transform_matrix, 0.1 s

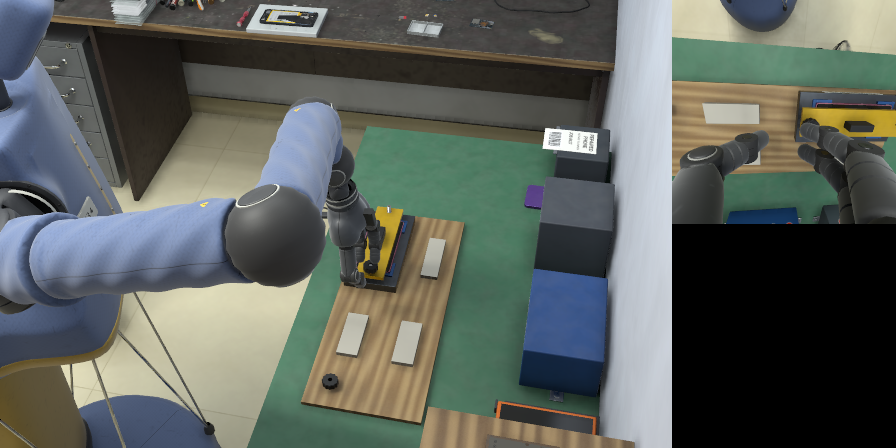R 639 -72 927, 17 4 -98, 31 94 10, 38, tips 0 -31 177, 15 30 178, -15 29 178. Camera 577 -1273 2140, 1 74 -68, 100 -6 -5
matrix: -0.934 0.314 0.169 0.639 0.325 0.945 0.044 -0.072 -0.146 0.095 -0.985 0.927; gripper: 0.038; thumb: 0.000 -0.031 0.177; index: 0.015 0.030 0.178; middle: -0.015 0.029 0.178

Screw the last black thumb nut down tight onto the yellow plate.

matrix: -0.943 -0.070 0.326 0.623 -0.050 0.996 0.071 -0.112 -0.330 0.051 -0.943 0.932; thumb: 0.000 -0.032 0.177; index: 0.015 0.031 0.178
